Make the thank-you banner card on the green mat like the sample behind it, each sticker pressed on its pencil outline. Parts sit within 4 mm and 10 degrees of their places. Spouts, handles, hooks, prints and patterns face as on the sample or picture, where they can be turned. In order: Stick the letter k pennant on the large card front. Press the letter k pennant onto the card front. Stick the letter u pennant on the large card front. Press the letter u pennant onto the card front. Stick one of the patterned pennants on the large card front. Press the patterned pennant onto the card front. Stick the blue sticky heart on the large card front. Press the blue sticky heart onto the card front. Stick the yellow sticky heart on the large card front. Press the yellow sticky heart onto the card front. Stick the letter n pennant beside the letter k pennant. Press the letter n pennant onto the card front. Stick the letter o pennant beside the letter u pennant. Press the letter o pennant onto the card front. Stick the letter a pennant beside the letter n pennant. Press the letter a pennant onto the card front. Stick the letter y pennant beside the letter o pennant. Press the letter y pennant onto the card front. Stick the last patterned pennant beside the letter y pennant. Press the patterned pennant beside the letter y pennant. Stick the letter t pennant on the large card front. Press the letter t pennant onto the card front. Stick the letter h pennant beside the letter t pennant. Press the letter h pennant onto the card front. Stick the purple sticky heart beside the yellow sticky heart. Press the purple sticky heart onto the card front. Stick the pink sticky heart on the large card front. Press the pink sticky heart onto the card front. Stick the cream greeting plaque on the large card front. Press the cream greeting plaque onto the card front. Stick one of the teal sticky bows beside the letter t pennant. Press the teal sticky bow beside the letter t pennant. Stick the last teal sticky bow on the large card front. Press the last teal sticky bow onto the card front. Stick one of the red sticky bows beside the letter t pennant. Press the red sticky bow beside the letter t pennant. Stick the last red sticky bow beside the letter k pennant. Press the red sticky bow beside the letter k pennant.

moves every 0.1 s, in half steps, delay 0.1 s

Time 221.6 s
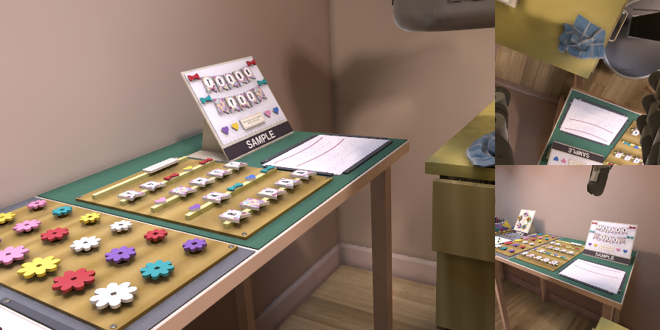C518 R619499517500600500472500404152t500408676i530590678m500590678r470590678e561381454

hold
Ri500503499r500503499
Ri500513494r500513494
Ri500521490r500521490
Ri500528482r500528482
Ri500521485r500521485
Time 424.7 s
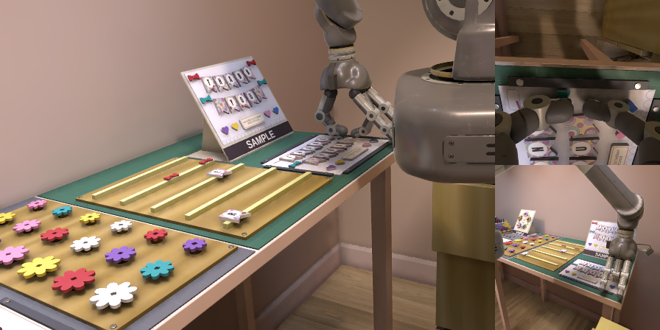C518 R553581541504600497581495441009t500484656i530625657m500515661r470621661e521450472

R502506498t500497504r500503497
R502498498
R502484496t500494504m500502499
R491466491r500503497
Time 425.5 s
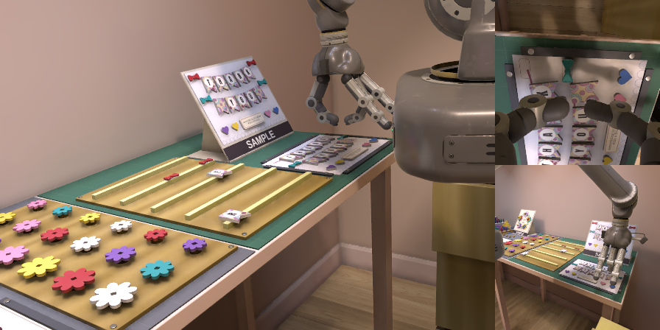C518 R547571535505600497581495441015t500479659i530624657m500517660r470618663e519443464

R424486434498500500500t500501499
R424492432
R424498432
R422500434
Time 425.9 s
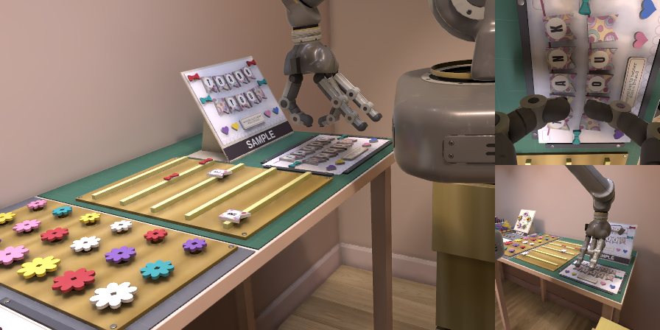C518 R530568520505600497581494441014t500480658i530624657m500517660r470619662e513437448

R422500436
R421500441
R417500443
R413500445
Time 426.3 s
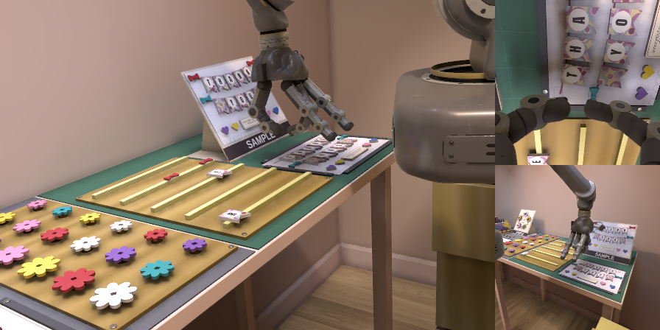C518 R512568506505600497581494441014t500480658i530624657m500517660r470619662e507435434

R411500449
R410500456
R408500462
R405500468
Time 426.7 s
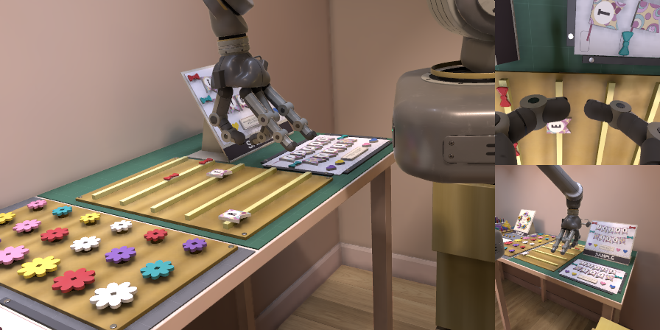C518 R492568495505600497581494441014t500480658i530624657m500517660r470619662e502436422

R403502472
R402504476
R402506480e475530488
R414512483
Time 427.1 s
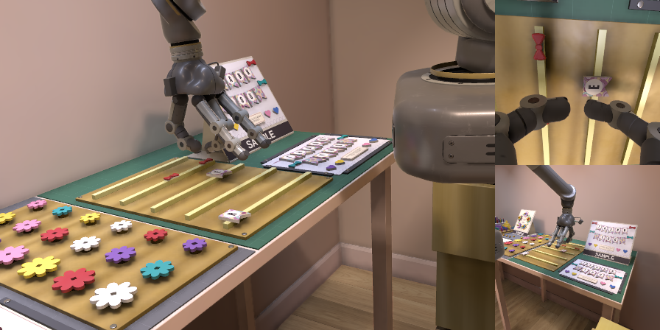C518 R470568489505600496581494441014t500480658i530624657m500517660r470619662e496442416

R431518486
R455520492
R480518496
R494512501
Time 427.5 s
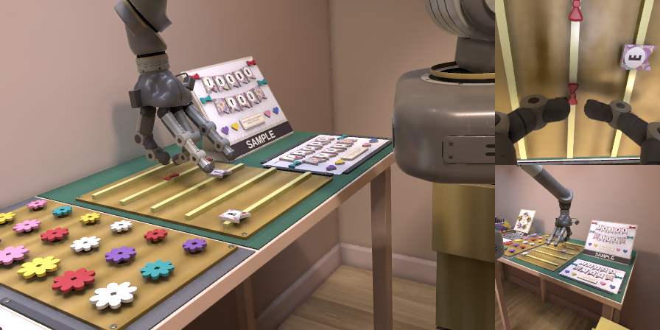C518 R457572487505600496581493441014t500480658i530624657m500517660r470619662e491449414

hold
R500500500
hold
hold
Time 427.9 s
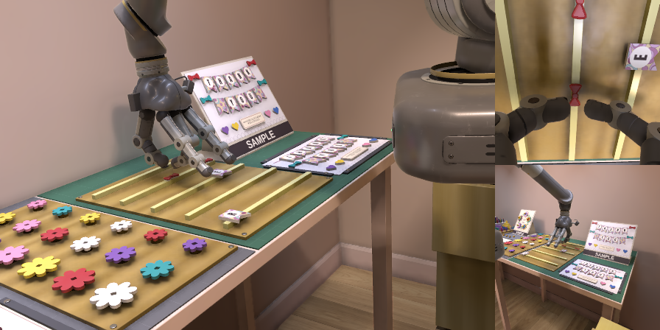C518 R457573487505600496581494441014t500480658i530624657m500517660r470619662e490450415

R500508500
R500516502
R500520502
R500518502
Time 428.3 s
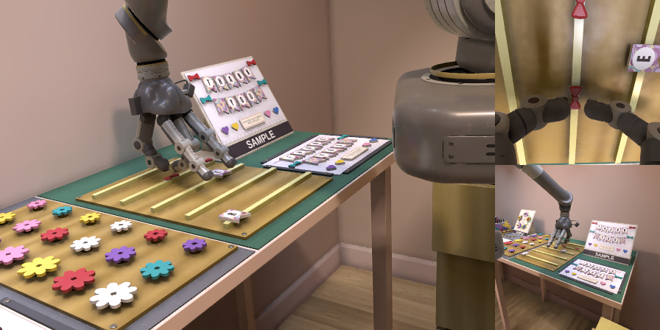C518 R457575487505600496581494441014t500480658i530624657m500517660r470619662e490451415

R500512500
R500506500
hold
hold
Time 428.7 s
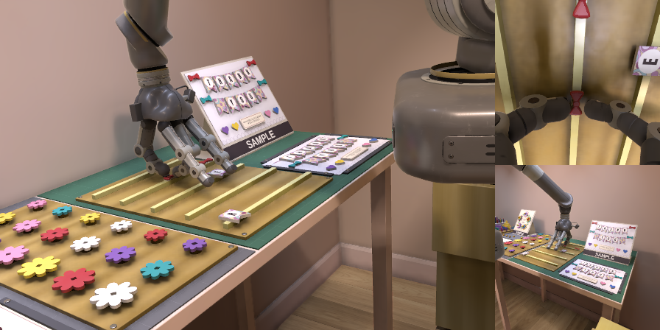C518 R457578487505600496581494441014t500480658i530624657m500517660r470619662e489453416

Rt500504500m500496500
Rt500505500
Rm500495500
Rt500504500m500495500
Rt500504500m500495500
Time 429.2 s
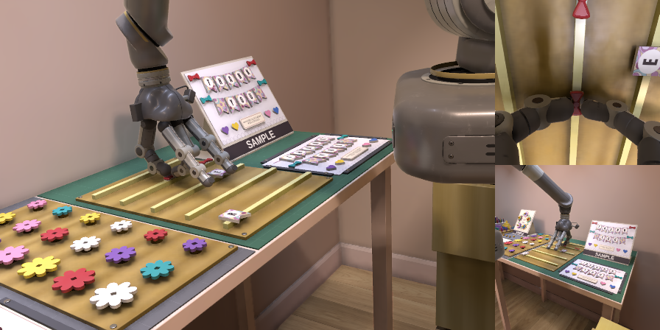C518 R457578487505600496581494441006t500484658i530624657m500513660r470619662e489453416

Rt500499500m500495500
Rt500500499m500499500
R502502500t500501498i500498501m500497498r500504497
Ri500496504m500498498r500501499
Rt500503499i500494505m500497498r500499500
